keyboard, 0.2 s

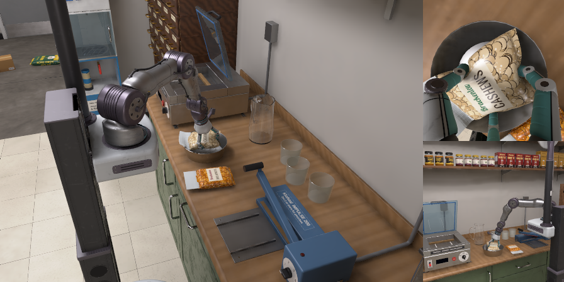R -20 870 1335, 17 94 31, 50 19 -84, 77, tips 0 -48 123, 37 21 123, -39 23 123. Camera 939, 0 55 84, 100 0 0

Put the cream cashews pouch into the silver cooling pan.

> f16 w1 k1 j1 x14 thumb 0 -1 0
